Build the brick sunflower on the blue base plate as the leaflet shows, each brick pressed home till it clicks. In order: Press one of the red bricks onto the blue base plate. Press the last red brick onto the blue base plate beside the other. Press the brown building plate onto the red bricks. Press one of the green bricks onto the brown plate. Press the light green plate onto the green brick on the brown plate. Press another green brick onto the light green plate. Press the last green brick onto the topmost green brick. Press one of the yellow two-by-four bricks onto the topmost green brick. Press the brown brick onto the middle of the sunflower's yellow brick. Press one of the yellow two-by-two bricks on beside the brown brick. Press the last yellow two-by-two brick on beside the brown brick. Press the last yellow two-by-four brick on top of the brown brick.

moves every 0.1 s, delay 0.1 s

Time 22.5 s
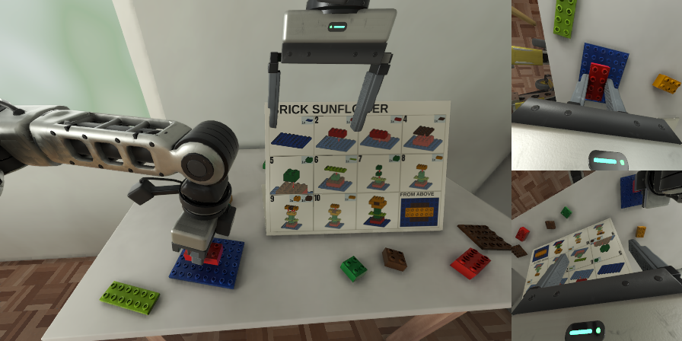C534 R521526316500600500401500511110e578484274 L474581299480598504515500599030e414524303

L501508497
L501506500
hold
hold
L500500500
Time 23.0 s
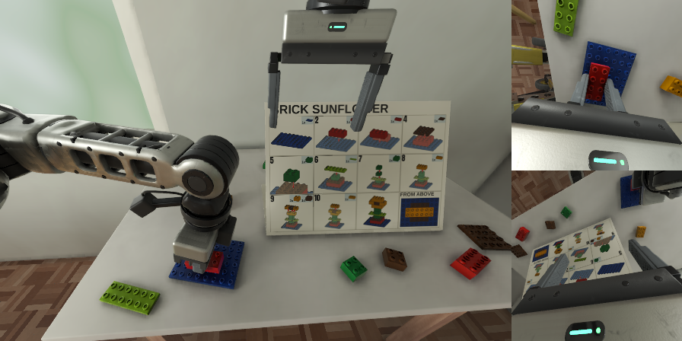C534 R521526316500600500401500511110e578484274 L474584298480598503515500599030e414526304

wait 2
L499504501
L498508502
L499508502
L500506501500501500500
L500508500
L499513500
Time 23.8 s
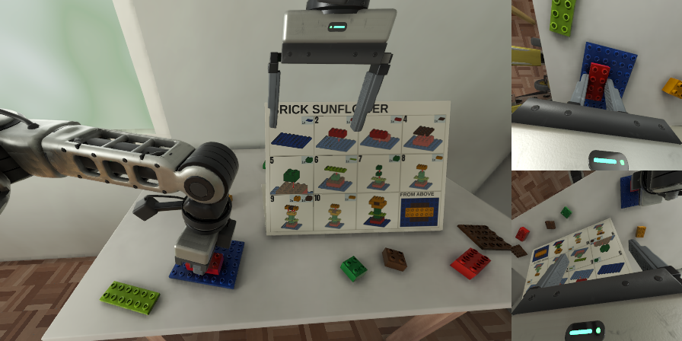C534 R521526316500600500401500511110e578484274 L474587299480598504516500599030e413528304

L499515500
L499516500
hold
L499515500499500500500
L499509500
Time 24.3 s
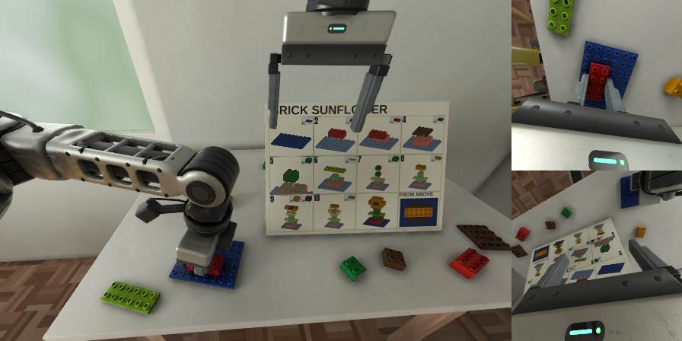C534 R521526316500600500401500511110e578484275 L474588299479598504516499599030e414529304

L500503500
L500502500
L500501500
hold
hold
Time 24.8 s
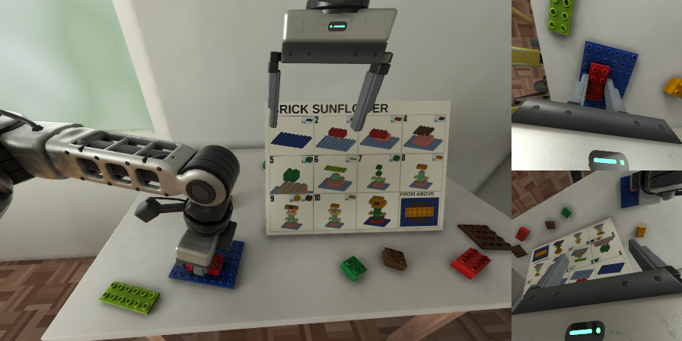C534 R521526316500600500401500511110e578484274 L474588299479598504516500599030e414528304

R511506498500503500478 L500501500499500499525
R522512496500507500500
R531517494500516500500
R535519493500525500500 L500497500500500500500
R536520493500530500500e529503481 L499487500
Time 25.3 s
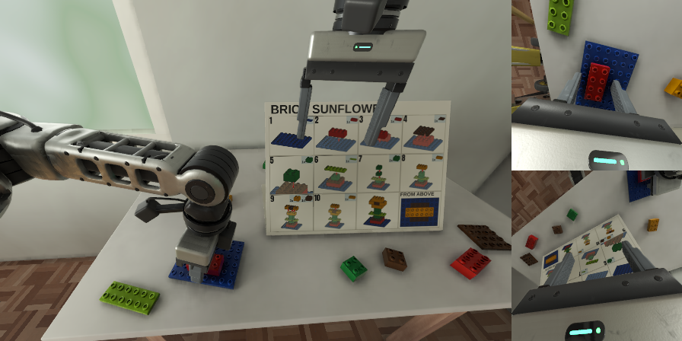C534 R533532314500600500406500533088e590486270 L474587299480598503516500599055e414528304

R535519493500532500500 L496477502
R534518493500532500500 L483473510500500498500
R535518493499532500500 L470475518499500495500e461492476
R534518493499532500500 L461482523498500493500e453499468
R534518493500532500500 L458489525499500492500e453504463
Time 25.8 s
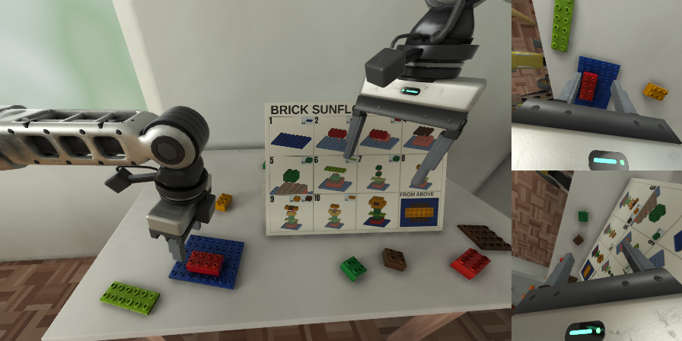C534 R550542311500600500436500577088e601489261 L465576304485599502516500599055e404524298

R534519493500532500500 L457495526499500492500
R534519493500532499500 L457497526499500493500
R534518494500532499500e521518484 L460500524499500494500
R534518494500532500500e523525485 L465501521500500495500
R535519493499532500500e522527485 L474503515
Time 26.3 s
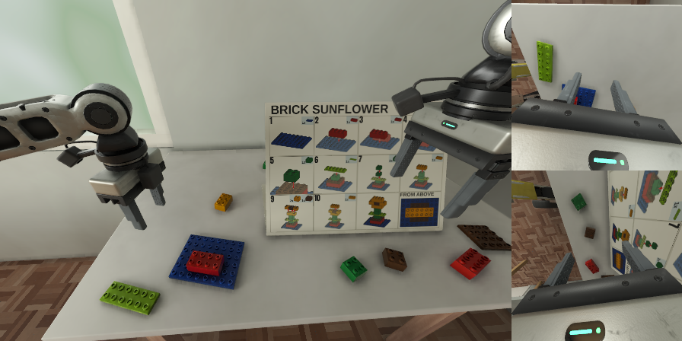C534 R571552307500600500497500600088e616499250 L441574318500600500516500599055e382529277

R534519493499532500500e520527484 L483505510
R534519493500532499500e518527483 L491504505
R534519493500532499500e515525482
R534519493500532500500e513526482
R533520494500532500500e512525481 L501500500
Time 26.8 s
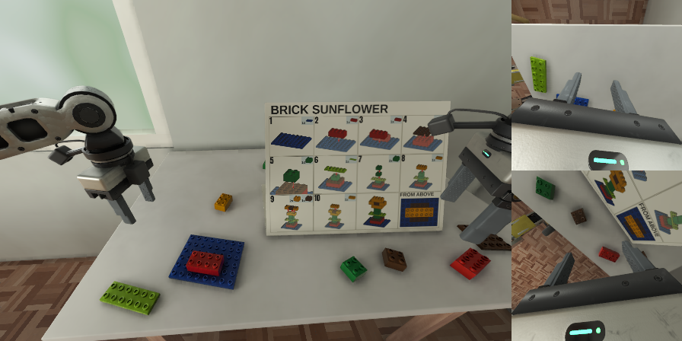C534 R587562303500600500549500587088e623511242 L436575321500600500516500599055e381530275

R532522494500532500500
R530525494500531499500
R527529495500526499500
R523531496500519500500
R515528497500510500500e503517493
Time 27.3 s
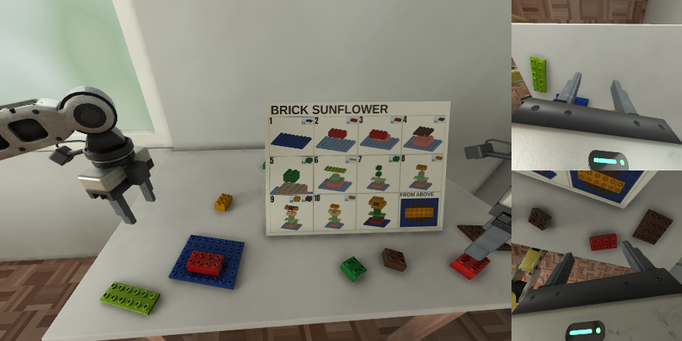C534 R603576300500600500587500549088e628523233 L436576321500600500516500599055e381530275

R507521498500504500500e502514496
R502512500
R500504501
R500501500
hold
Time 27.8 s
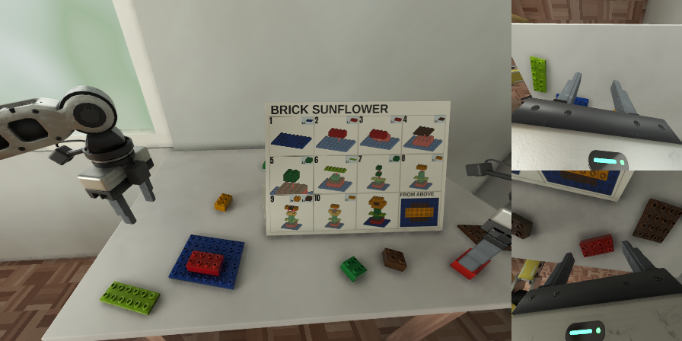C534 R606583300500600500590500543088e629528231 L436575321500600500516500599055e381530275

hold
hold
R500507500
R501514499
R501516499
R500513500500500500460
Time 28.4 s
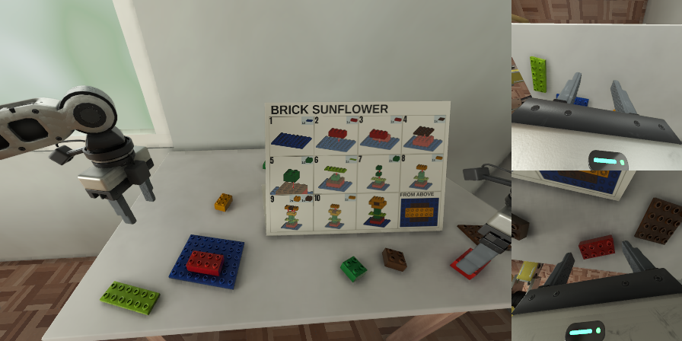C534 R607587299500600500590500543088e629529231 L436575321500600500516500599055e381530275

R500509500500500500460
R500504500500500500460
R500501500500500500460
R500500500500500500490
R500492500500500500490
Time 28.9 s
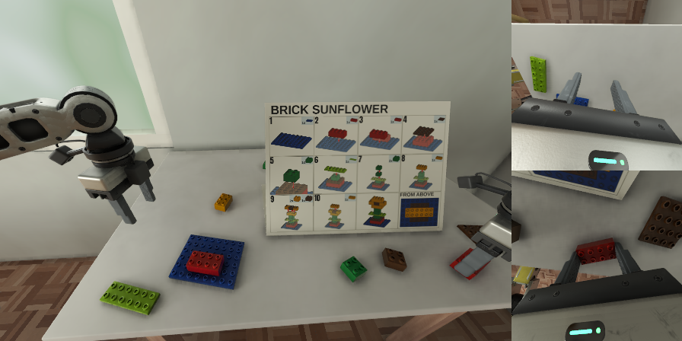C534 R607590299500600500590500543062e629529231 L436575321500600500516500599055e381530275

R497482500500500500490
R486472501
R474468502500502500500
R462474502500504499500
R454483502500506500500e494481522
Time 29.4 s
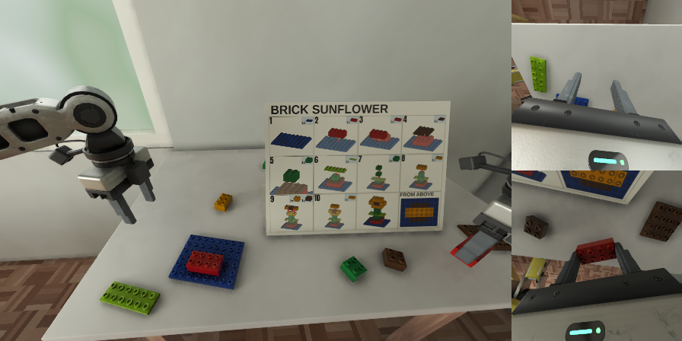C534 R599578300500600500591500541062e629527233 L436575321500600500516500599055e381530275

R450492503500507500500e491478527
R449496503500508500500e488479531
R449498503500508501500e485480533
R449499503500508501500
R448499503500507501500
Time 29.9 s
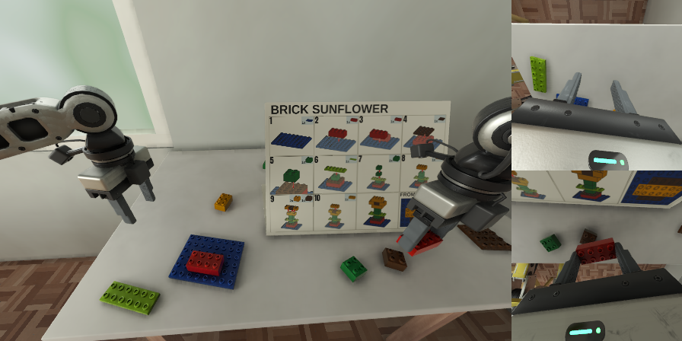C534 R569574301501600500596499527062e621514252 L436575321500600500516500599055e381530275

R448500503500507501500
R449499503500508500500
R449499503500508500500e468483535
R449499503500508501500e463483533
R449499503500508501500
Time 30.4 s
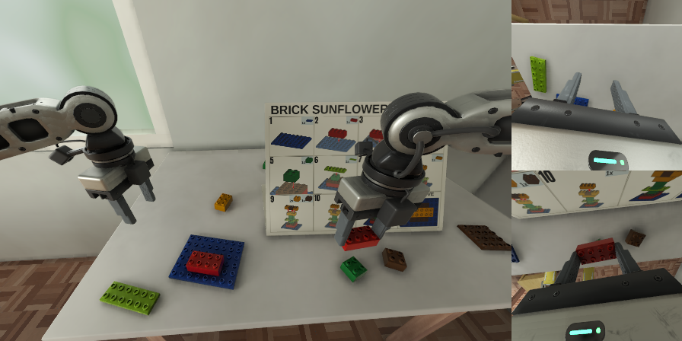C534 R544574303501600500599499515062e608507268 L436575321500600500516500599055e381530275

R449499503500508500500
R449499503500508500500
R448499503500508501500
R449499504501507501500
R449499503501507500500
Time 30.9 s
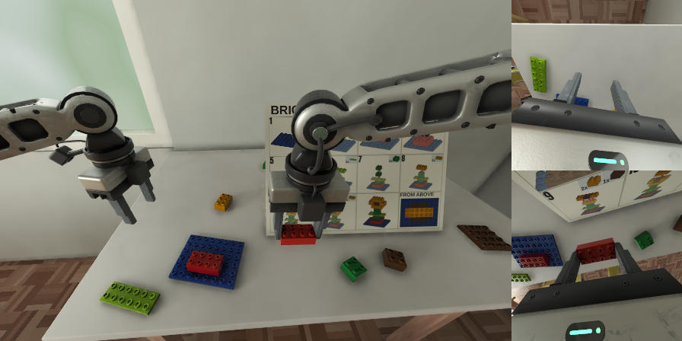C534 R516574304500600500600500500062e585501284 L436576321500600500516500599055e381530275

R449499503500508500500e451496513
R449500503500507501500e452498509
R451501503500506501500
R456503503500505500500
R461505503501504500500
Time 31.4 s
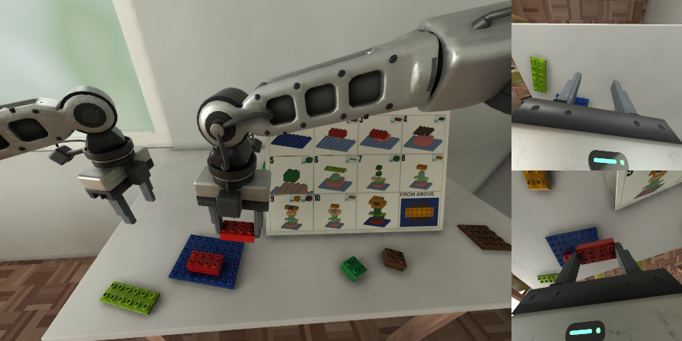C534 R487574306501600499599499487062e554501291 L436575321500600500516500599055e381530275

R470510502
R478514501500501501500
R487514501
R494511500
R499508500
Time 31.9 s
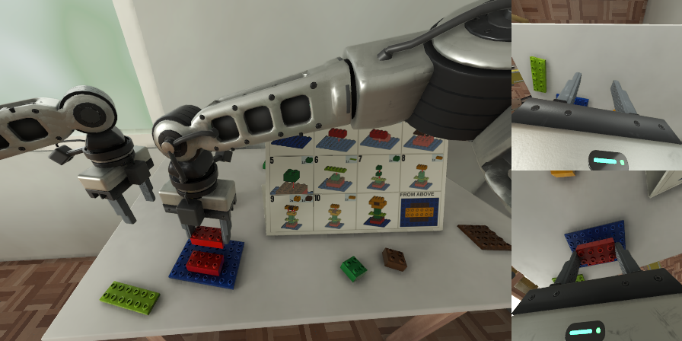C534 R476580306500600500599500484062e544505292 L436575321500600500516500599055e381529275

R500505500
R500503500
hold
hold
R500500500
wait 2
R501502501
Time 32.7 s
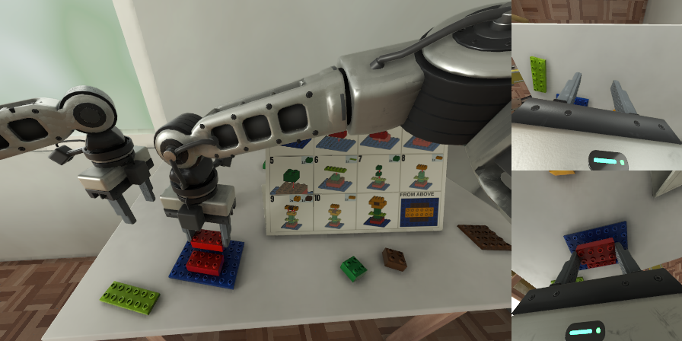C534 R476582306500600500599500485062e544506292 L436575321500600500516500599055e381530275

R501505501
R501510500
R500513498
R499512498
R499509499
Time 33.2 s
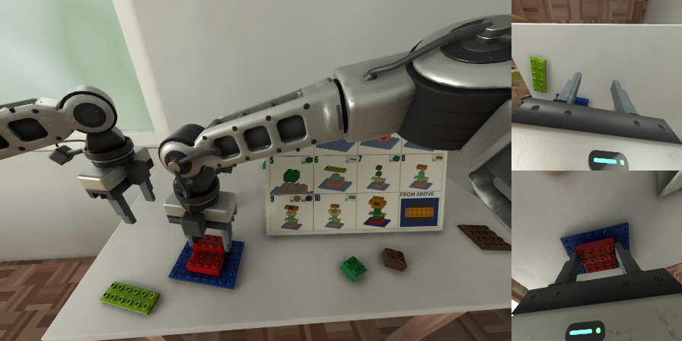C534 R476587306500600500599500485062e543508293 L436575321500600500516500599055e381530275

R500510500
R501512501
R501515501
R501515501
hold
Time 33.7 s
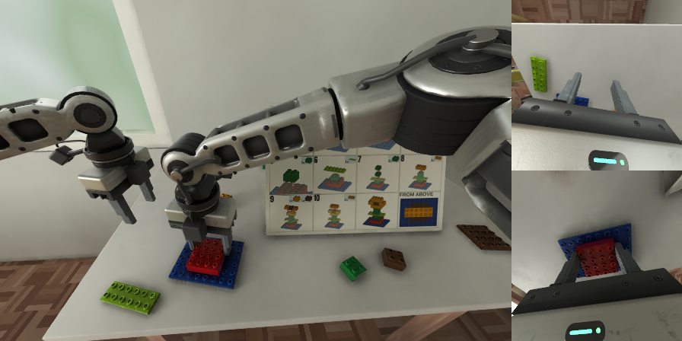C534 R476589307500600500599500484062e543510294 L436575321500600501516499599055e381530276

R501514501
R501508501
R501502501
R501501501
hold
R500500500
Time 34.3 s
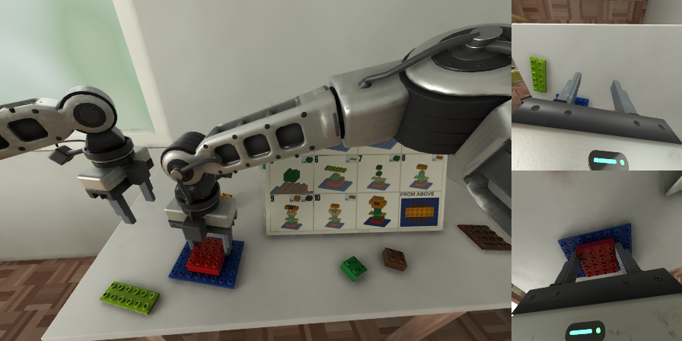C534 R476588306500600500599500485062e543509293 L436575321500600500516500599055e381530275

hold
R500500500500500499526
hold
hold
hold
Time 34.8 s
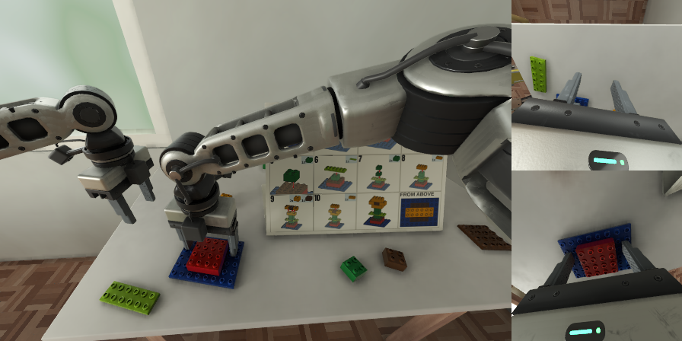C534 R476588306501600500599499485088e542509293 L436575321500600500516500599055e381530275

hold
R500499500
R500496500
R501486500
R504476500
R517469501
R531469502
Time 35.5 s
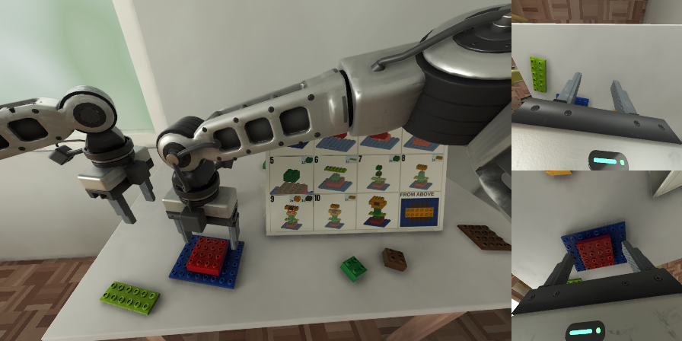C534 R477581306500600500599500485088e544506293 L436575321500600500516500599055e381530275

R543476503
R550486503500499500500
R553494503
R553498503500498500500
R553500503
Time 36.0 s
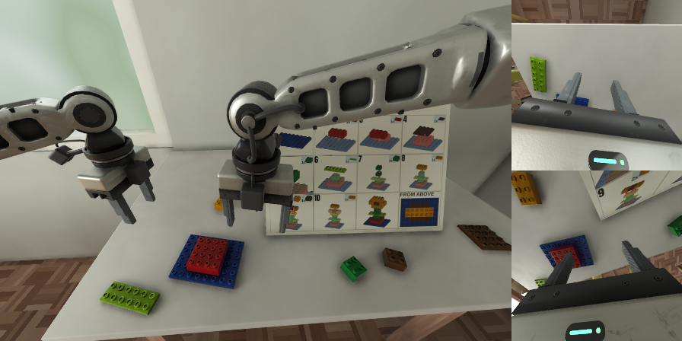C534 R505572308500600500599500486088e573500288 L436575321500600500516500599055e381530275

R554500503
R554499503499499499500e544502480
R554499503499498499500e542503478
R553500503500498500500e540506476
R553500504
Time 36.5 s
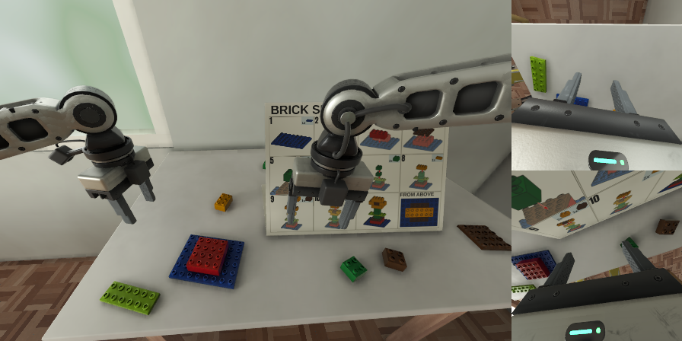C534 R534572310500600500599500489088e597502277 L436576321500600500516500599055e381530275

R553500503500499499500
R554499503500499499500
R554500503500499500500
R554500504500498500500
R553500503
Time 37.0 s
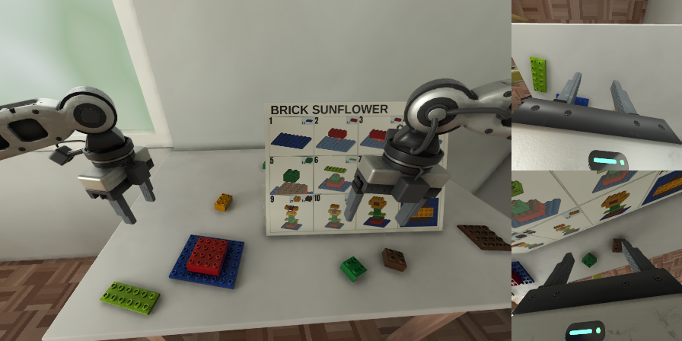C534 R563572312499600500600501492088e615510261 L436576321500600500516500599055e381530275

R553499503500499499500e518510473
R553500503500499499500e515509475
R554500504500499499500
R554500504500499500500
R553500504500498500500
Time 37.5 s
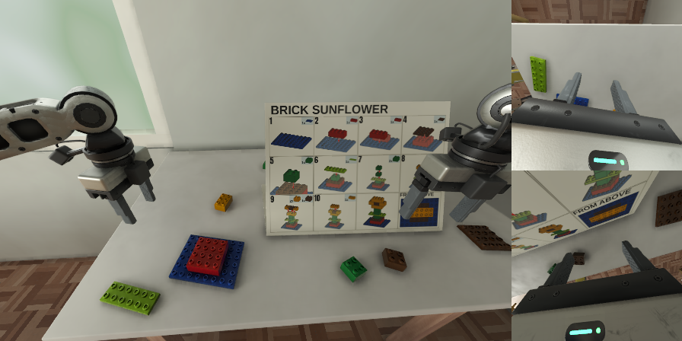C534 R593572314500600500600500493088e623516248 L436576321500600500516500599055e381530275

R553500503
R553501503500499499500
R553504504500499499500
R551509504e501503497
R543516503500499500500e501504498
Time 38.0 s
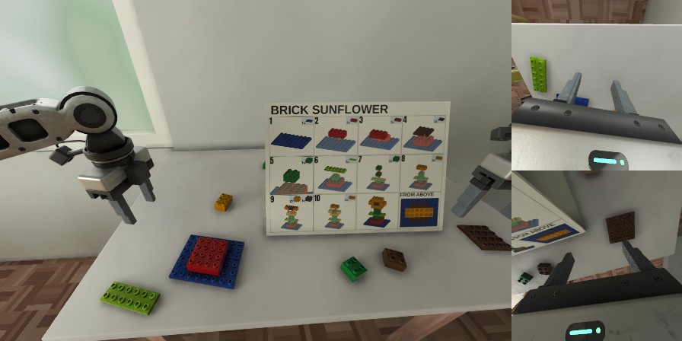C534 R621573315500600500600500496088e626520243 L436575321500600500516500599055e381530275

R533521502e501506501
R520523501e500504501
R508520501e500504501
R501511501501500499500
R500505500
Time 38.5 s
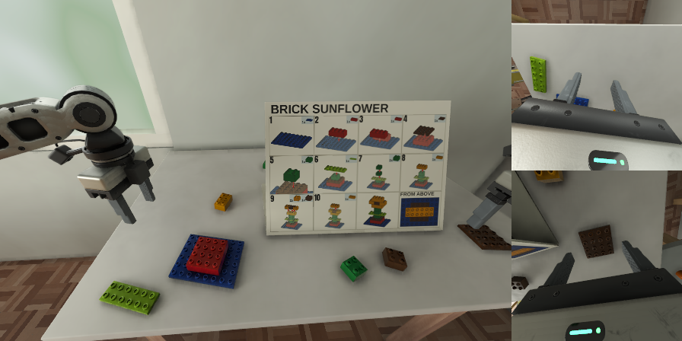C534 R631583316500600500600500496088e626523244 L436575321500600500516500599055e381529275

hold
hold
hold
R500508500
R501517500
R501520500e501509501
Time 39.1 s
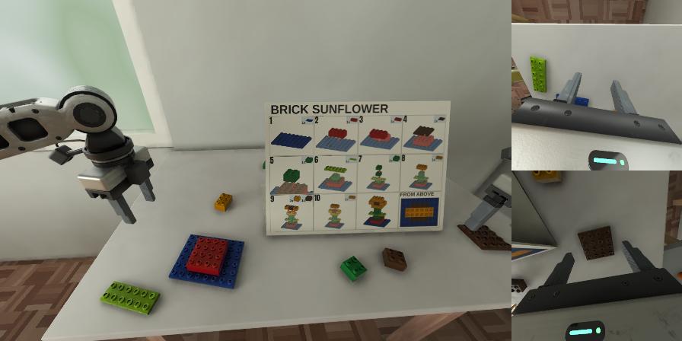C534 R631585316500600500600500496088e626523244 L436575321500600500516500599055e381530275

R500517500e501509501
R500511500
R500504500
hold
R500500500500500500460
